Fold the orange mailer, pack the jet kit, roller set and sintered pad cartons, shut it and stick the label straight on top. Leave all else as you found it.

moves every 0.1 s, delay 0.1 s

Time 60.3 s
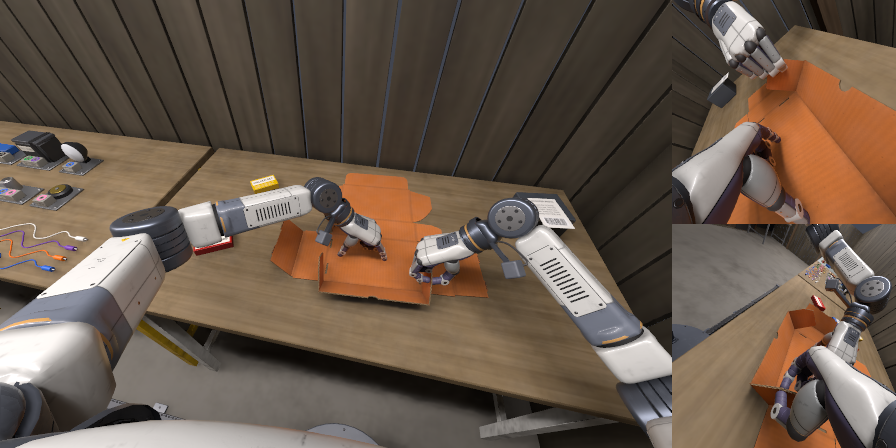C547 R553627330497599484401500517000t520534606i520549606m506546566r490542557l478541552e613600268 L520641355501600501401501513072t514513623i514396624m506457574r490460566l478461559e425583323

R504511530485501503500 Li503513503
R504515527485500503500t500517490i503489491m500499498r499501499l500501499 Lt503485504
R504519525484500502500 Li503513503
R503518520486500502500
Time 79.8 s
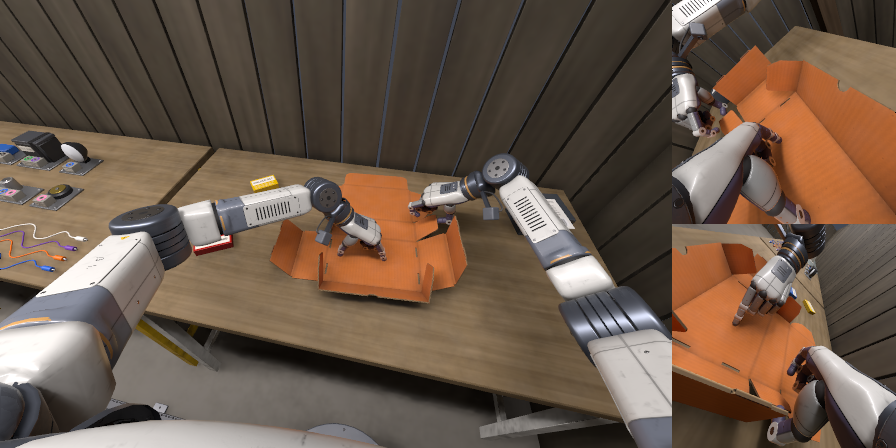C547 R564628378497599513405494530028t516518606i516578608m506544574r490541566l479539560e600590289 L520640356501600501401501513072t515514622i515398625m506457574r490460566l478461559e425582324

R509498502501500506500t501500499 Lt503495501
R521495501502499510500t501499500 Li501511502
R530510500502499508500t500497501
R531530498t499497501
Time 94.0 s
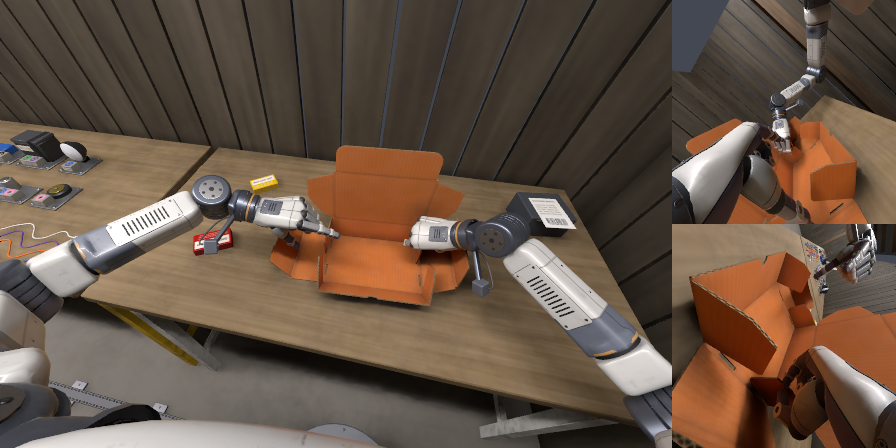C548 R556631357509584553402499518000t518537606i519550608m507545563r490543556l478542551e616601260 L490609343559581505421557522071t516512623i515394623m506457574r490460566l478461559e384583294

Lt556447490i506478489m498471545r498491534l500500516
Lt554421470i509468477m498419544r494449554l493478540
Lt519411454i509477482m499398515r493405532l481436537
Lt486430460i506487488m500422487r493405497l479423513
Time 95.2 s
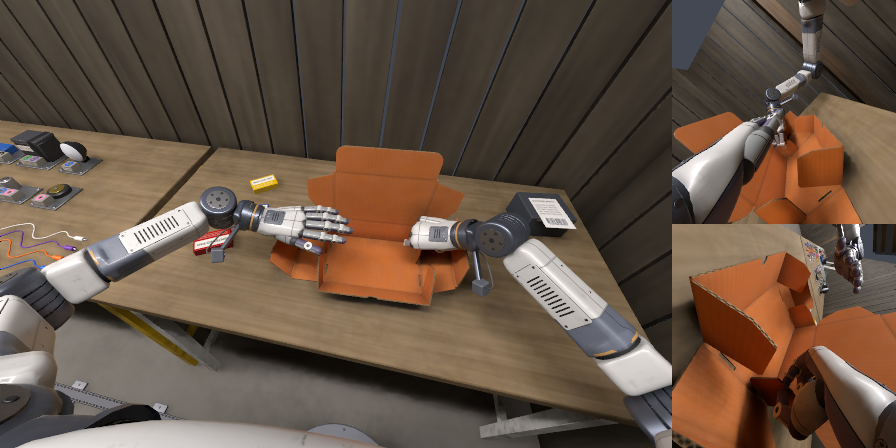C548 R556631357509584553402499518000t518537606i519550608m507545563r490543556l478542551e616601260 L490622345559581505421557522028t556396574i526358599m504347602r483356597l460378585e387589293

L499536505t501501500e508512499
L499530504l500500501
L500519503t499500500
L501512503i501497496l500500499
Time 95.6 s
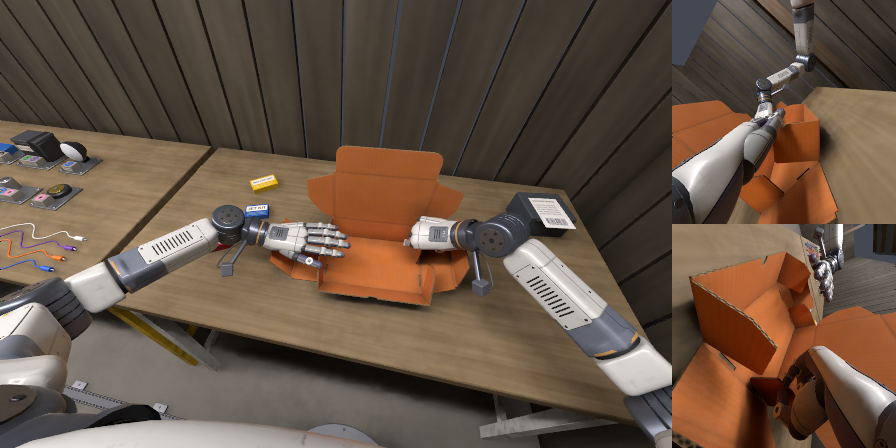C548 R556631357509584553402499518000t518537606i519550608m507545563r490543556l478542551e616601260 L489634346559581505421557522029t557397574i526358599m504347602r483356597l460377586e390593293

L501509502
L502508506497499501500
L503509515494499501500t501500501
L504512520491500502500i500499498
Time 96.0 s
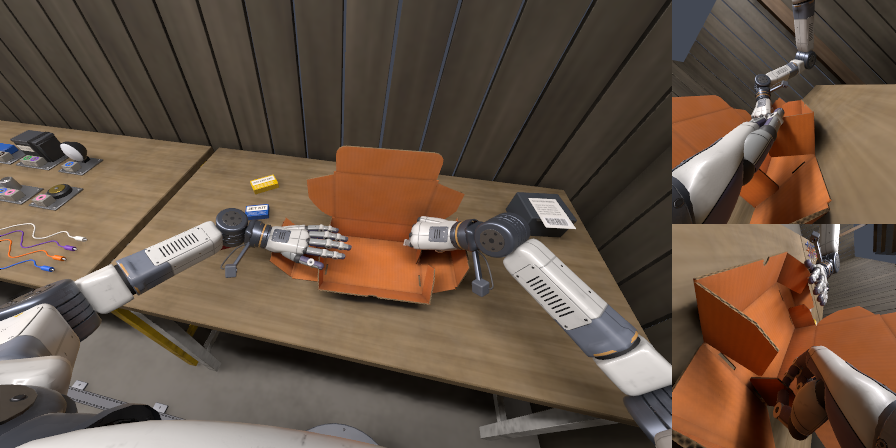C548 R556631357509584553402500518000t518537606i519550608m507545563r490543556l478542551e616601261 L490637349559581502420557519028t556395572i527358599m504347602r483356597l460378585e394595295

L505516520489500502500t500501503i500500499
L505520517488500503500l500500501
L504523515488500503500i500500499
L504521510491500503500t504504505i500497496
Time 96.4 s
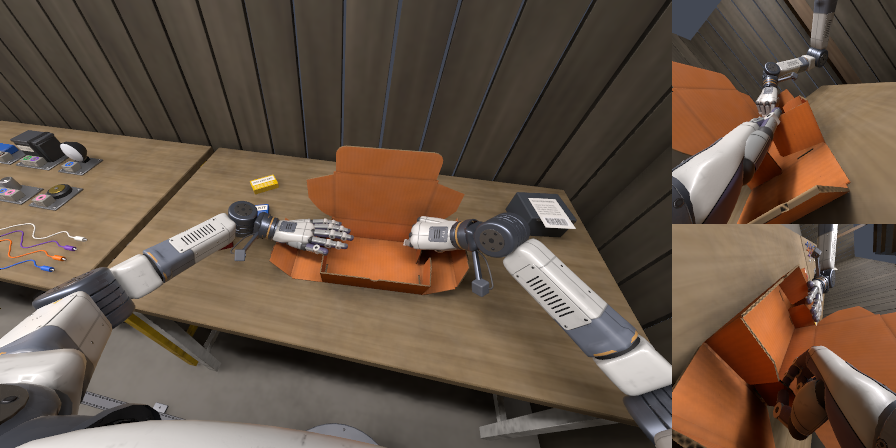C548 R556631357509584553402499518000t518537606i519550608m507545563r490543556l478542551e616601261 L492642356557581487419558508024t551393571i526360602m504347602r483356597l460377585e404598302

L506515503t503504506
L506513500t504504504l499502502
Lt503503504
L504513499498502501500t506505504l497503503
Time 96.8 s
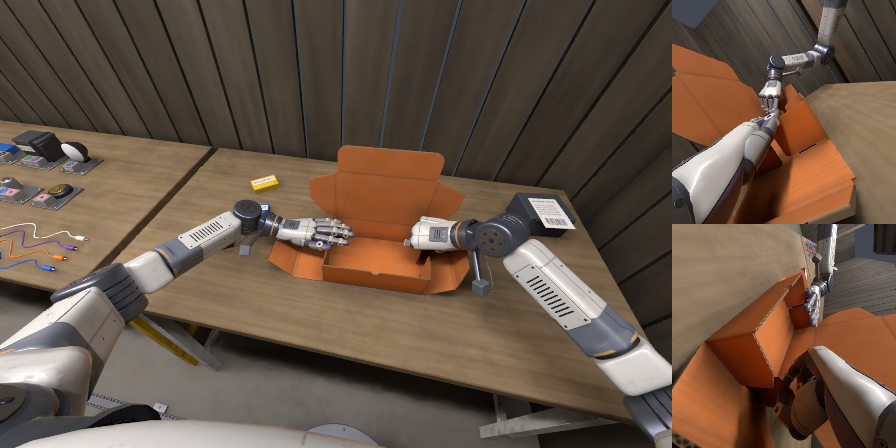C547 R556631357510584553402500518000t518537606i519550608m507545563r490543556l478542551e616601261 L493643358557581487418558506024t550393572i526360601m504347602r483356597l462375583e405598303

Lt509506505
hold
Lt509506505l497503504
Lt511508505l497503504
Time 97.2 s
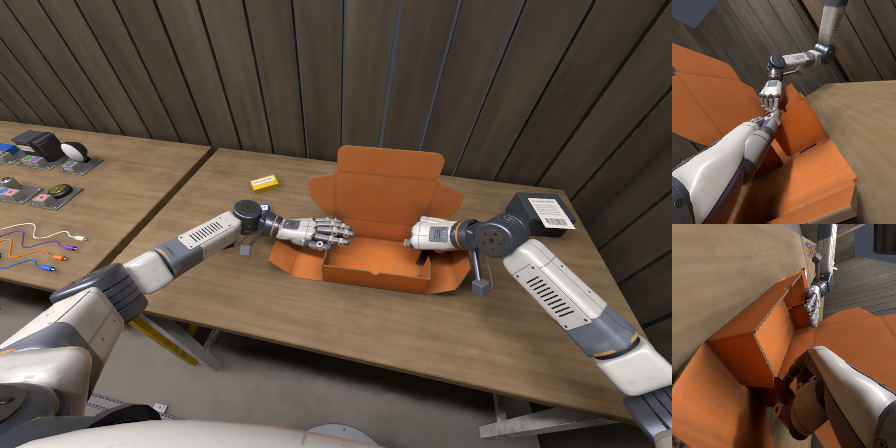C547 R556631357510584553402500518000t518537606i519550608m507545563r490543556l478542551e616601261 L493643358557581487418558506025t551393573i526360601m504347602r483356597l461375583e405598303

R500505501t501509496i502490492 Lt511508505l497504505
R500503500t500501500i500499500 Lt512508505l497504504
R499493494t500498500i500502501 Lt510507505l497504504
R497476485t500496500i499504501 Lt510507505l496505505
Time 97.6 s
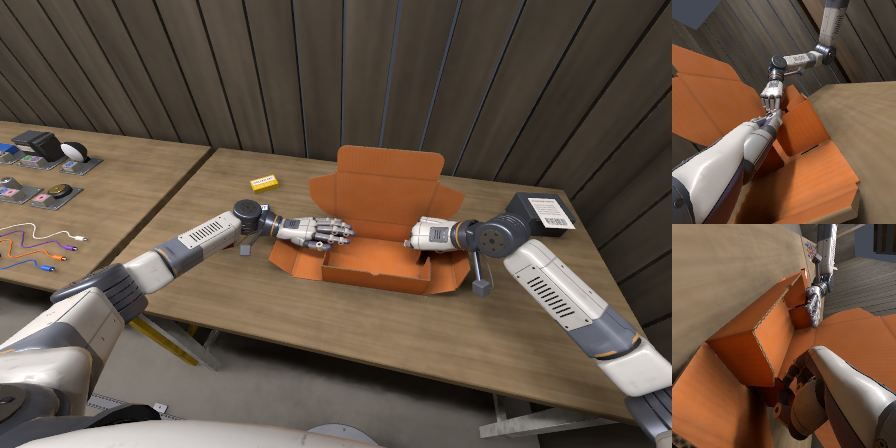C548 R556630355509585553402500518000t518536607i519551609m507545563r490543556l478542551e617601260 L493642358558581487419559506027t555396574i526360601m504347602r483356597l460375583e406598303

R499465481499499502500t500491499i499513499m500499502r500499502l500499501 Lt509507505
R502464482498498505500t498481501i497522498m500499506r500498504l500498504 Ll497505505
R505471488496497509500t497482509i496530508m500500507r500496505l500499503 Ll498504504
R507478493495496513500t497485511i497520509m500500506r500498506l501499505 Ll499505504
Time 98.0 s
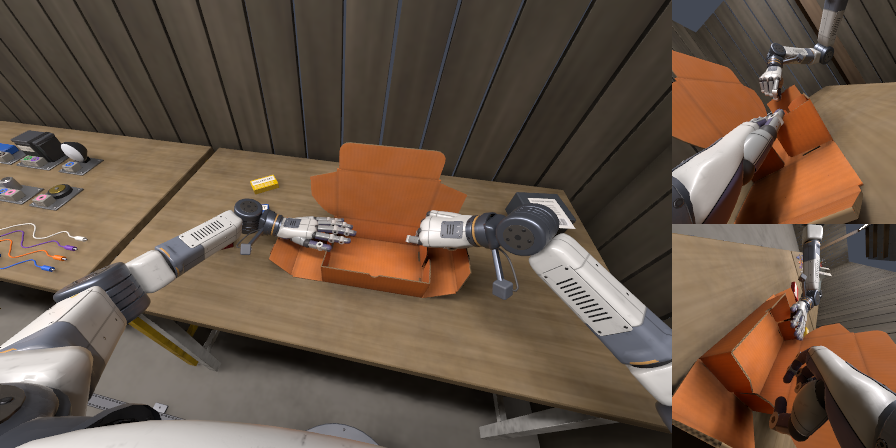C547 R556615347502586551401493515024t516519609i516573610m507544568r490541559l478540554e622596257 L494641358558580487420559507028t555396574i526360601m504347602r483356597l459377585e406598304

R509483496494496516500t498489508m500500506r500500504 Ll499504503
R511485497494496516500t500493503i500504502r500501503l500500503 Ll499505504
R513486498494495516500t500496501i500502501r500500502l500500502 Ll499504502
R516489499494495516500r500500502l500499502 Lt509507504l499504503
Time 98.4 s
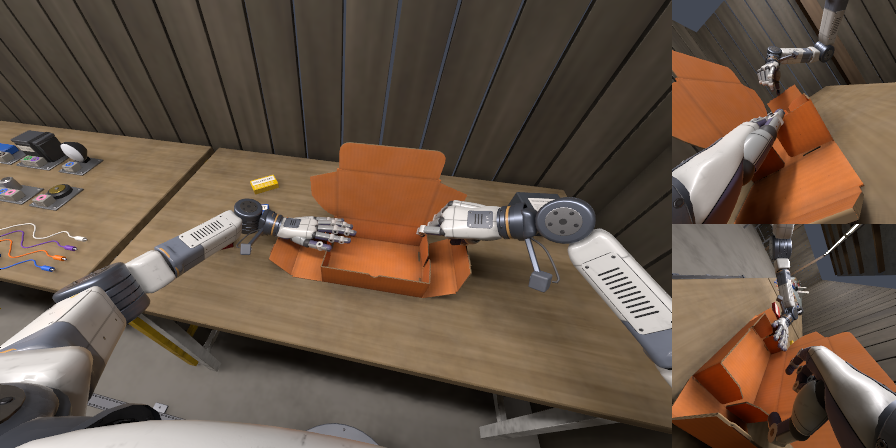C547 R559608344478588543405471510041t515508617i515585618m507544573r490541564l478540558e625594254 L494641358558580486419559506028t555396574i526360601m504347602r483356597l459377585e406598304

R519492500494496516500r500500502l501499502 Ll499502500
R520494501494496516500m500500501
R520496501494495515500 Lt509507505l500500499
R521497502494495515500 Lt510507505r500501501l501503503
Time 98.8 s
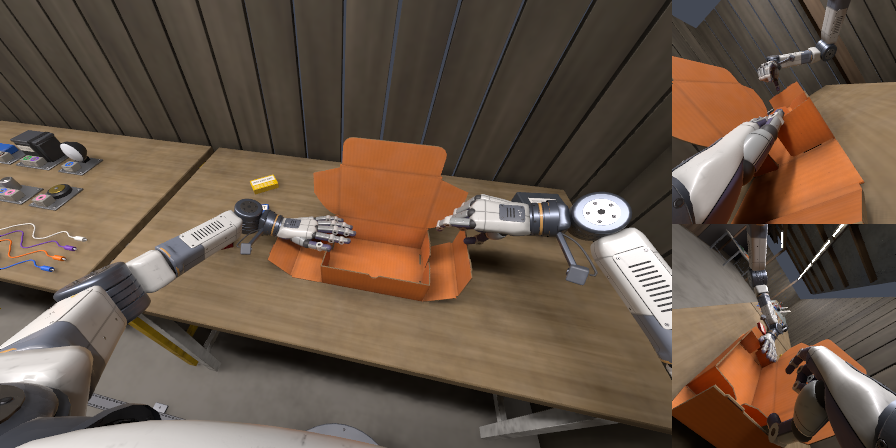C548 R567604343455583533414450508042t515508618i515585618m507544574r490541566l479539559e624596252 L493642358557581485419558505028t555396574i526359601m504347602r483355597l458377582e406598304

R522498503494495516500 Lt508507505l501503504
R522498503494495516500 Lt507506505l501503505
R521498503495496515500 Lt506506505r499500501l501503505
R521499503495496515500
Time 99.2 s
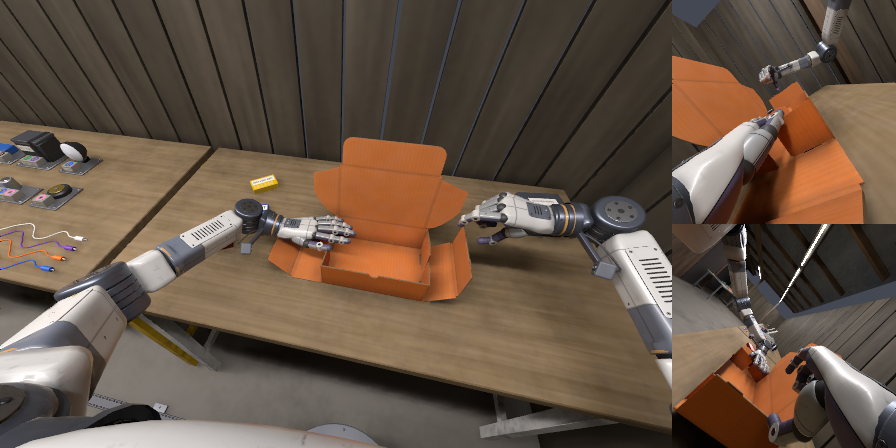C548 R576602343434572524428431507042t515508617i515585618m507544574r490541566l479539559e621598255 L493642358557581485419558505028t555397574i526359601m504347602r483356598l459376582e406598304

R521500502494495516500 Lt505505505r499501502
R521499503494495515500 Lt504504505r500499500l501504506
R517499503495496512500 Lt503504505l501505506
Lt502503504l501504505
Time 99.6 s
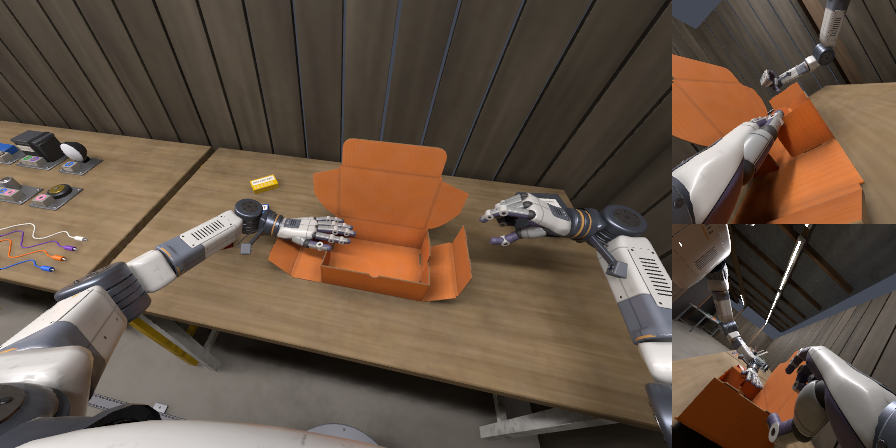C548 R584601343419557514444418508042t515508617i515585618m507544574r490541566l479539559e618599261 L493642358557581486419559506028t553396575i526359601m504347602r482354597l460375583e406598304

Lt500502504r500501501l501506507
R500501501500500500500 Lt500502503
L501514496t500502503
R501502502 Lt503503503r500500499l500506506
